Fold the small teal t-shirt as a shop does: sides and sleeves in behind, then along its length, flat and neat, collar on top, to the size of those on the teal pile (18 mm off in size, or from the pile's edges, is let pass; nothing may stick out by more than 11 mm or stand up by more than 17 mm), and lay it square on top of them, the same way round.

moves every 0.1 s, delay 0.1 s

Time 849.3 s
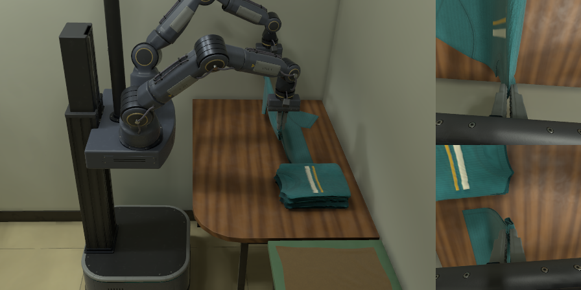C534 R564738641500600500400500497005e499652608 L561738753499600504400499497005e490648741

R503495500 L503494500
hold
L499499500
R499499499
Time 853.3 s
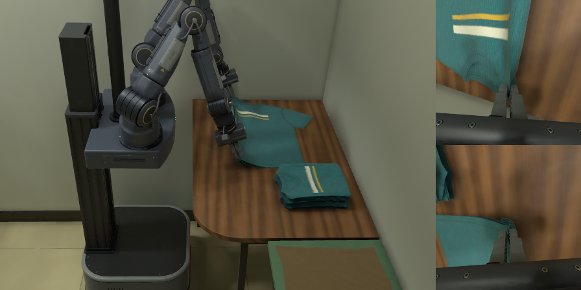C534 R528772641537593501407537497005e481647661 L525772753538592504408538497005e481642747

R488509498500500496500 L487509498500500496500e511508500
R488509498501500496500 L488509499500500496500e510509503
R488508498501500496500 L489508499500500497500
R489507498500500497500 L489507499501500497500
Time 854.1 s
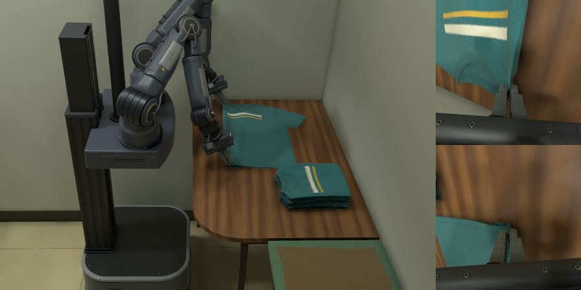C534 R520779640546589501411546497005e476665684 L516779752546589505411546497005e489649749

R498500499
hold
hold
hold
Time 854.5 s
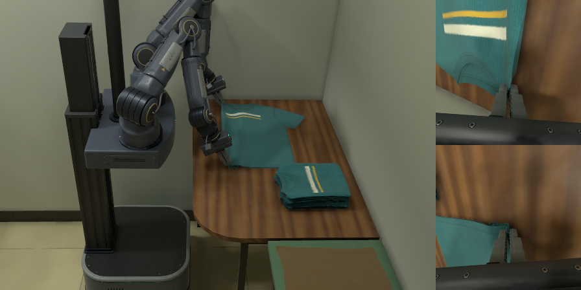C534 R519780640547589501412547497005e475667685 L515780752547588505412547497005e489650749

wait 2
R499499499500500500517 L500499499501499499518
hold
R497498498500500501500 L498498498501500501500
R495497498500500502500 L496497498500500503500
R493496498500500503500 L493495498500500504500
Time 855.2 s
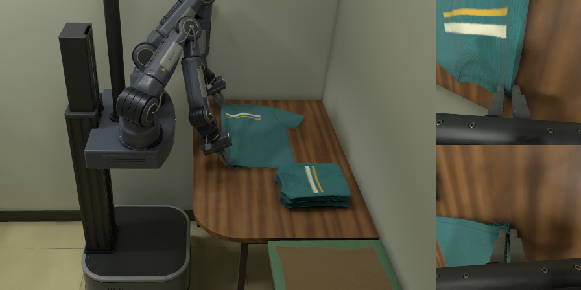C534 R518779640546589501411546497005e475666685 L515780752547588506412547497018e489650748

R491495499500500503500 L491494498500500504500
R490494499500500504500 L490494498500500503500
R490493499500500504500 L491493498499500503500
R492492499500500504500 L492492498499500504500
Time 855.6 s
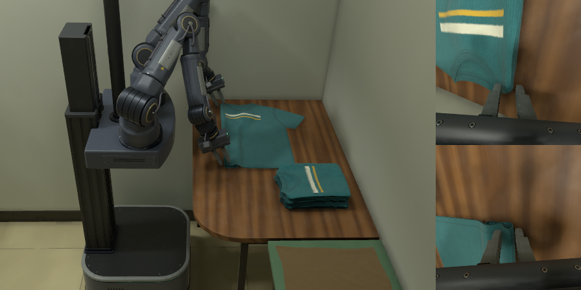C534 R515778640542591501409542497022e475661681 L512778752542591506409542497023e486646747

R494491499500500504522e497481484 L494490498500500504522
R497488499500500505500e500472472 L497487497500500505500
R499486498499500507500e503463454 L499484496500500507500
R500485498499500507500e506461442 L501483495500500507500
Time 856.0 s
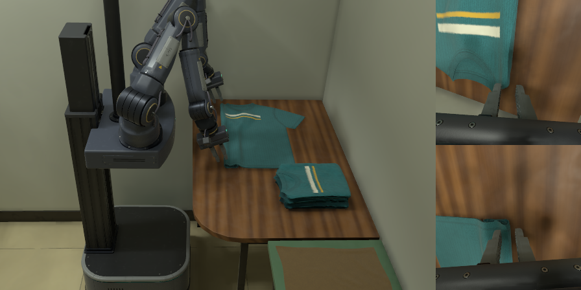C534 R513774640536593501407536497022e474651673 L509774751536593505407537497023e480641746

R497488498500500507500e511465428 L501485495500500506500
R498487498500500506500e517470405 L501485496500500505500
R502487498500500504500e519482398 L501487496500500504500
R506486498500500502500e516494405 L501488496499500504500
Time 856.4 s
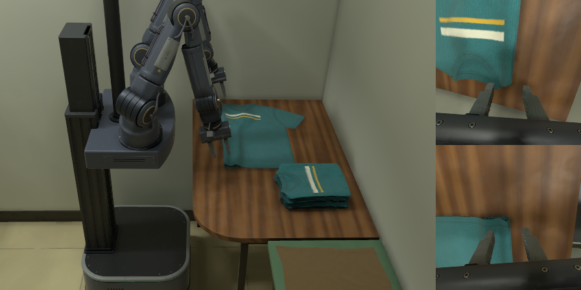C534 R512769639526597501403526497044e477637643 L510768750528596505404528497045e473636742

R504488498499500502500e508502434 L500491497499500504500
R502489499499500503500e501502458 L500491498500500504500
R499493500500500503500e499501480 L500493499
Re500500493 L500497499500500501500
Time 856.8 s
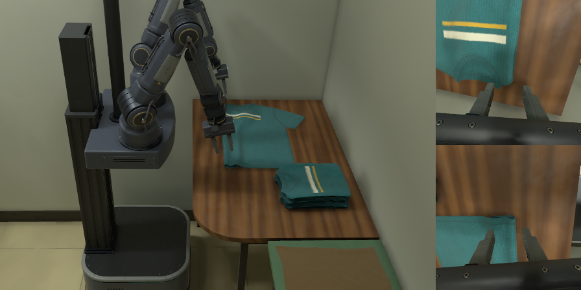C534 R514763639523597500403523497044e479635613 L510763748522597505403522496045e469633741

hold
hold
hold
hold
R504496500500500502500 L504495499500500501500
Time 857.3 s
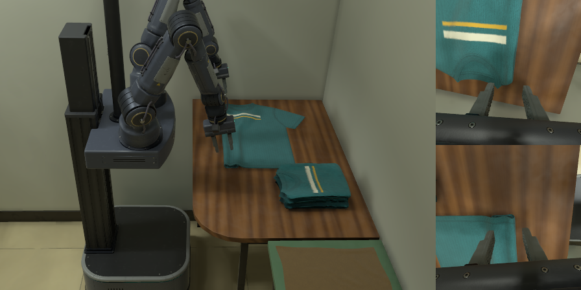C534 R514763639521598501402521497044e479635612 L510763748521598505402521496045e468633740

R510492501500500504500 L510491499499500503500
R517490501500500504500 L518490499499500504500
R524490502500499503500 L525491499500500504500
R531491503500499503500 L532491500500501504500
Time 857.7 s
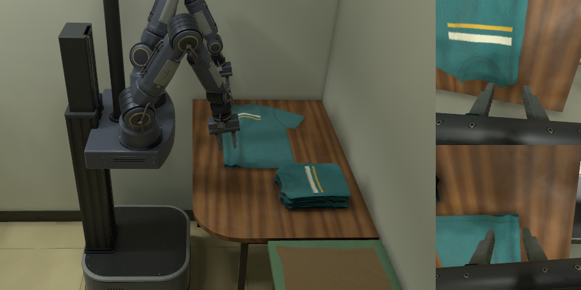C534 R518760639517599501402517497044e479637607 L514760748518598504402518496045e468633740

R536491502499500504500 L536491500500501503500
R540491503499500504500 L540492501499500503500
R541492503500500503500 L541492501500500503500
R541493503500500503500 L542493501500500504500
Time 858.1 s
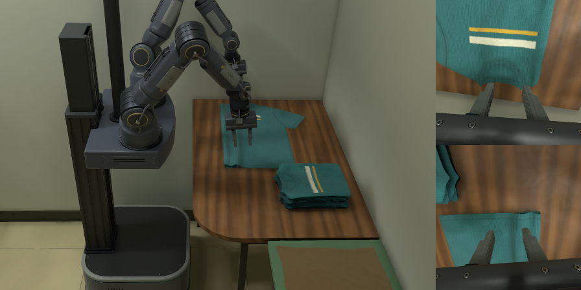C534 R533757639512599500401512496044e485641604 L529757747512599504401512497045e475636738

R542494502500500503500 L542493501500500503500
R539495503500500503500 L539495502500500503500
R536495503500500503500 L536495502500500503500
R531495502499500503500 L531495501499500503500e522518502
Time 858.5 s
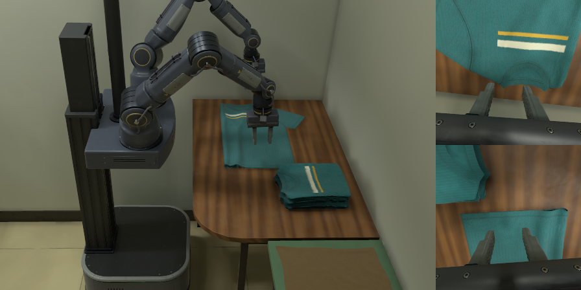C534 R551754640506600501400506496044e495649604 L547754747507600504400507497045e486643736

R527496501499500503500 L527496501499500503500e520518502
R519497501500500503500 L518497501500500503500e516515500
R512498501500500503500 L512498500500500503500
L505498500
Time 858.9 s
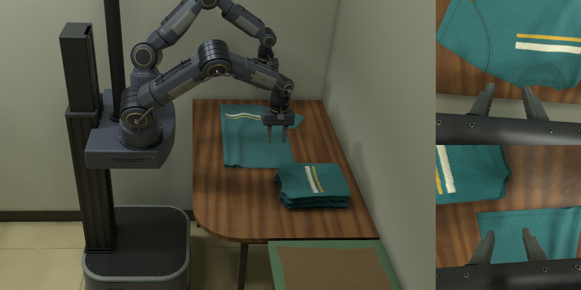C534 R562753640501600500400501496044e502656606 L559753747502600503400502497045e493650736

hold
hold
hold
R500504500 L499504501
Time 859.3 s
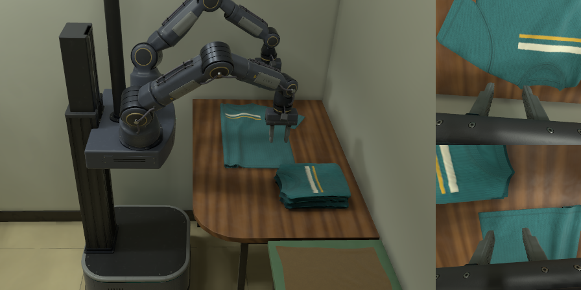C534 R563753640500600500400500496044e503657607 L560753747500600503400500497045e495651736

R500509500 L499509502
R499514500500501500500 L498514504
R498516500 L498516505
R498519501 L498519506
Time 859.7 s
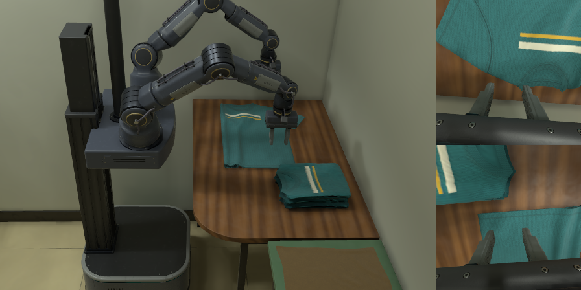C534 R564756641500600500400500497044e504658607 L560756748500600503400500497045e496652736

R498522501 L498522507
R499524501 L498524507501500500500
R498524501 L498524506
R499524501 L498524505
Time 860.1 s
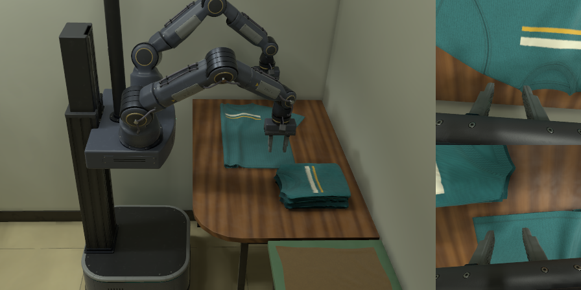C534 R563765641500600500400500497044e507662608 L560765751500600504400500497045e500657737

R499522501 L499521503
R499521500 L499520502
R499518500 L499518501
R499515500 L499515500
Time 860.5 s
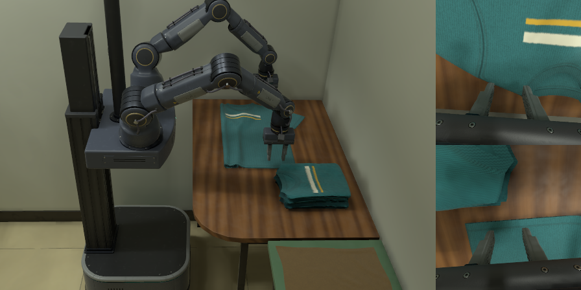C534 R563775641500600500400500497044e510668609 L560775752500600504400500497045e504662738

R499510500 L499511500
R499505499
L499501500
L499499499
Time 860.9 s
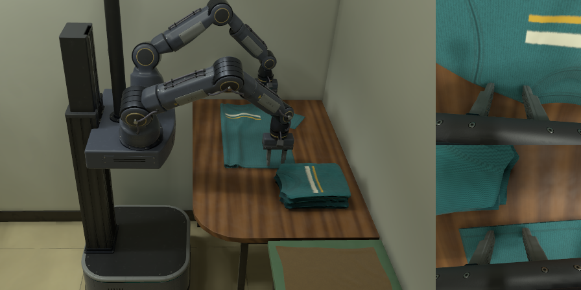C534 R563780641500600500400500497044e512670610 L560780753500600504400500497045e505666738

R499499500
hold
R499501500 L499500500
R499502500 L499502500
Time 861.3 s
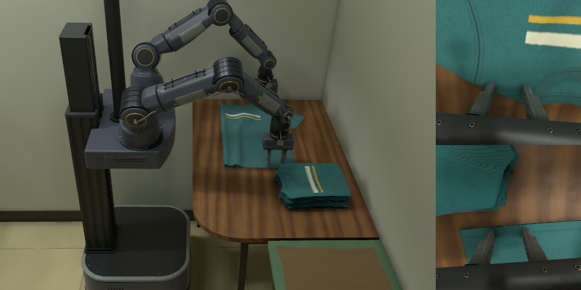C534 R563780641500600500400500497044e512670610 L560780752500600504400500497045e505666738

R499503500 L499503500
R499502500 L499503500
R499502500 L499502500
R499503500 L499502500
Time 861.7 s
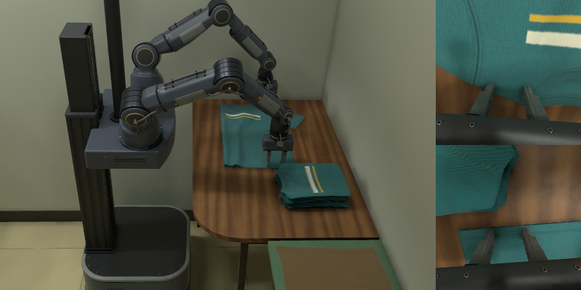C534 R563782641500600500400500497044e513671610 L560782753500600504400500497045e506666738

R499503500 L499502500
R499503500 L499503500
hold
hold
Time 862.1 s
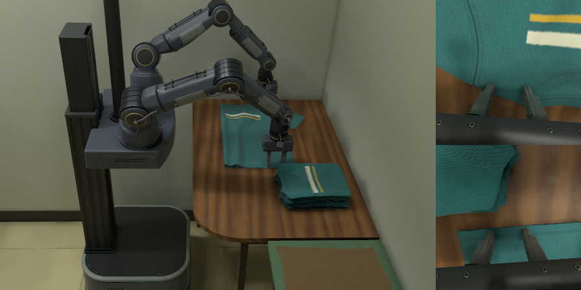C534 R563782641500600500400500497044e513672610 L560782753500600504400500497045e506667738

hold
L499502500
hold
R499503500500500500496 L499502500500500500495
R499502500
R498502500 L498502500
hold
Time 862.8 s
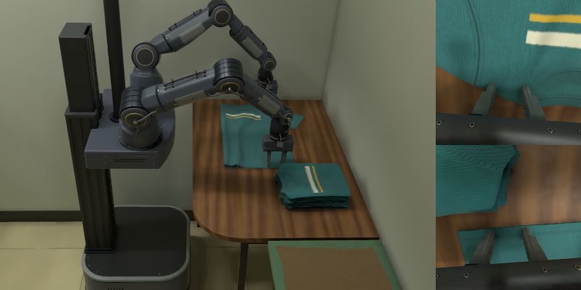C534 R563782641500600500400500497044e513672611 L560782753500600504400500497040e506667739

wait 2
L498501500
hold
R497502500500500500496 L498502500500500500496
L497502500
hold
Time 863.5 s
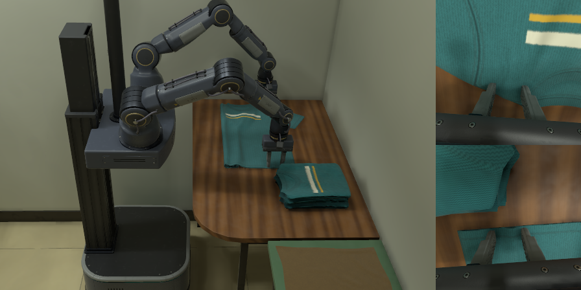C534 R563782641500600500400500497040e513671611 L559782753500600504400500497040e506667739

R497502500
hold
L497502500
R497503499500500500496 L497502500501500500496
R496503499 L496502500
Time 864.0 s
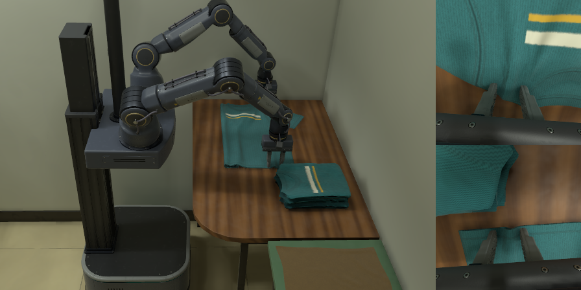C534 R563782641500600500400500497036e513671611 L559782753500600503400500497036e506667739

hold
R496502500 L497503500
R496502500500500501496 L497502500500500500496
L496502500
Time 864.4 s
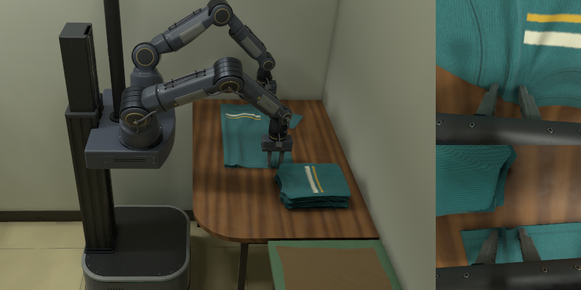C534 R562782641500600500400500497032e512671610 L559782753500600504400501496032e506666739

R497503500
hold
R497502500
L497503500
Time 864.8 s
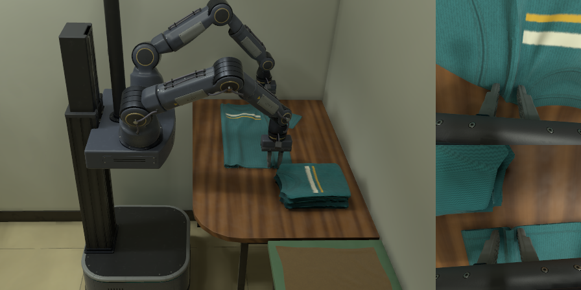C534 R562782641500600500400500497028e512671610 L558782753501600504400501496027e506666739

R497502499500500500496 L496502500500500501496
R496502499
L497502500
R497503500
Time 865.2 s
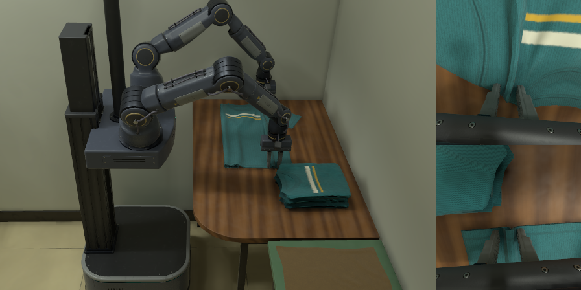C534 R561782641500600500400500497028e512670610 L558782753500600504400500496024e506666739

hold
R497502500 L497503500
R497502500500500500496 L497502500500500500496
L496502500
R497502500
